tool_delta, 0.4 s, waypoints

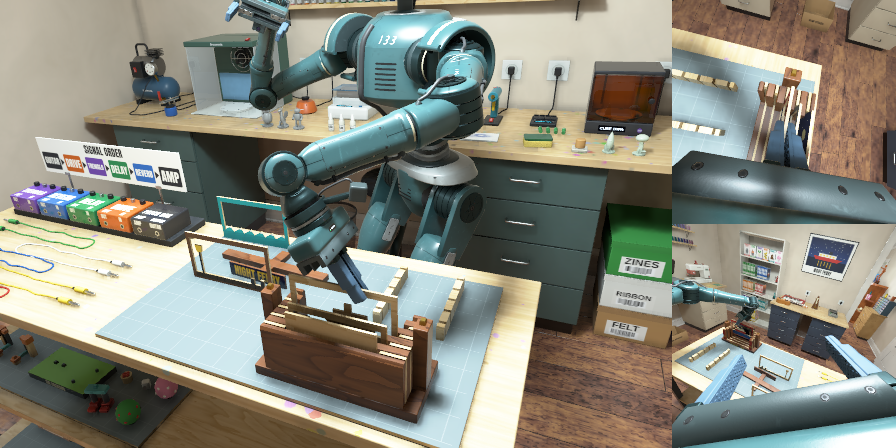R -197 100 1227, -13 23 -97, -91 -41 3, 110. L 9 426 604, 48 85 -23, -43 0 -90, 3. Base. Camera 1402, -3 46 89, 100 6 0

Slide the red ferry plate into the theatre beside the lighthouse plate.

R500500500 L480500530500500500497 B500500500
